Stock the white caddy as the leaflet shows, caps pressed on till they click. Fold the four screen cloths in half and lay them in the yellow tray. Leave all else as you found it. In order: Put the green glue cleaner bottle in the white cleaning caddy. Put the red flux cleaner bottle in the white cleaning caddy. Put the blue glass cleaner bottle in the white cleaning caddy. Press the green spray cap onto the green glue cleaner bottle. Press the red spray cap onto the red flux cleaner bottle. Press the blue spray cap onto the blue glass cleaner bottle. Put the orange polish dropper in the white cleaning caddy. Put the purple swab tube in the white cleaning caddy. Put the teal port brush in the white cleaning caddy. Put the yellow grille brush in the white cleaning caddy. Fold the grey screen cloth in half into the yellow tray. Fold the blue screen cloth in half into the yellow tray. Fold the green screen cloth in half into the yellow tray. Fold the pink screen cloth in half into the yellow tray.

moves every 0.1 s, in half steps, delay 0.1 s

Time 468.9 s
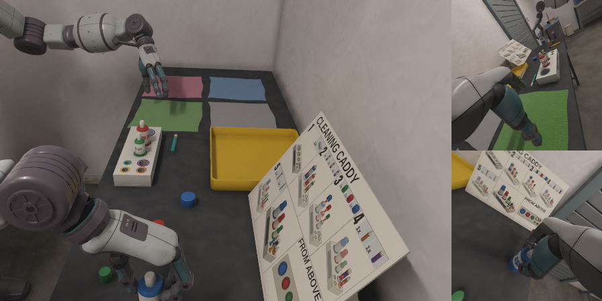C533 R476627339500600500600500503035t521528653i530584655m505583654e338588325 L440632544514596478450526582119t521514652i530370654m506370654e313602594

R497438535
R496456550
R496476569
R498488581
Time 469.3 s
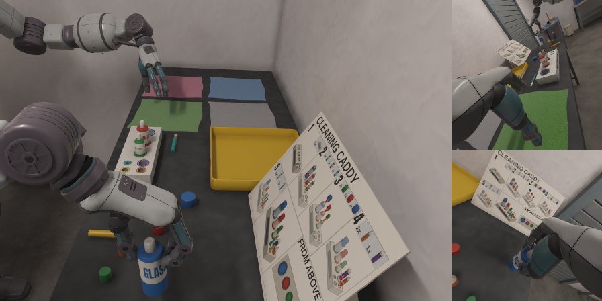C533 R475617347501600500600499503035t522528653i530584655m506583654e340587325 L440632544514596478450526582119t521514652i530370654m506370654e313602594

R497498588
R495498590
R497496588
R497498590
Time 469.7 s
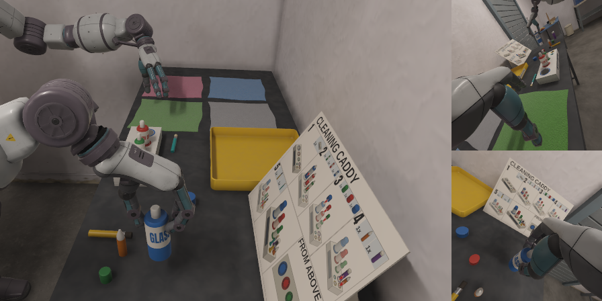C533 R474616368500600500600500503035t522528653i530584655m506583654e344592332 L440632544514596478450526582119t521514652i530370654m506370654e313602594

R497498588
R495498589
R497496588
R497498588
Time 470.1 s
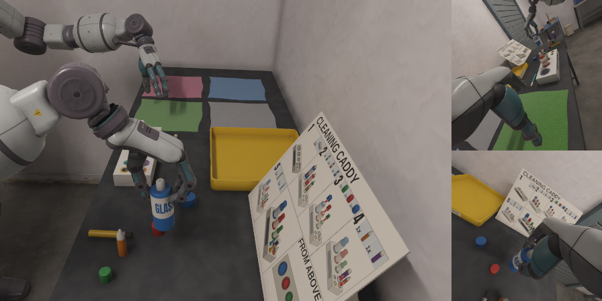C533 R474616386500600500600500503035t522528653i530584655m506583654e348596340 L440632544514596478450526582119t521514652i530370654m506370654e313602594

R495498590e524512538
R495498589
R497498588
R497498590
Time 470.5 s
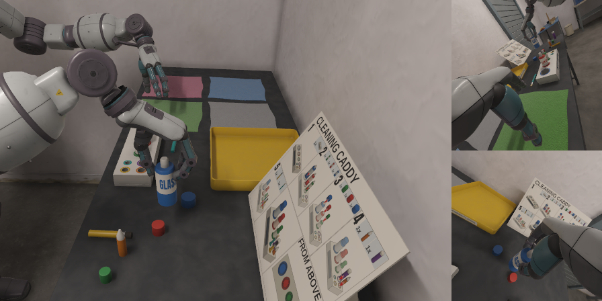C533 R473616405500600500600500503035t522528653i530584655m506583654e354599349 L440632544514596478450526582119t521514652i530370654m506370654e313602594

R497498588
R495498589
R497498588
R497496588
